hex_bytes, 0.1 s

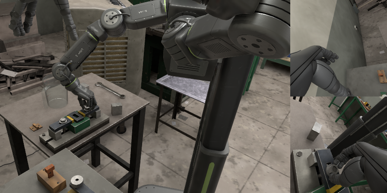R -206 664 960, 1 100 -1, 100 -1 0, 20, tips 13 24 104, 20 56 105, 5 56 105, -8 34 56, -18 33 50. L -170 168 484, 0 100 0, 99 0 -17, 81, tips 13 10 103, 18 -89 104, 3 -90 105, -11 -90 102, -24 -88 86. Base. Camera 1548, 4 52 85, 100 -8 0

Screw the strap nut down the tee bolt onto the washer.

80080080080A7FA834D6C7FB8208018007F08008007E9800800800800800800800800800800800800800000800800800800800800800800800800800800800800800800800800
